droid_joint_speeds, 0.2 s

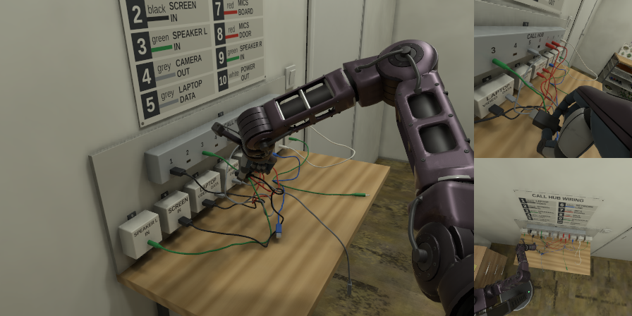R joints 12 125 -30 111 -105 73 -40, 332 -565 1054, 33 -16 -93, -44 -90 0, 8, tips 17 24 92, 15 53 93, 5 38 53, -9 35 47, -18 35 43. Torso joints 626. Base. Camera 309 173 1422, 5 -92 -40, -100 -4 -5

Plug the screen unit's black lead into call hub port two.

[0.00, 0.00, 0.00, 0.00, 0.00, 0.00, 0.00, 1.00, 0.000, 0.000, 0.000, 0.000, 0.000, 0.000, 0.000, 0.000, 0.000, 0.000, 0.000, 0.000, 0.000, 0.000, 0.000, 0.000, 0.000, 0.000, 0.00]
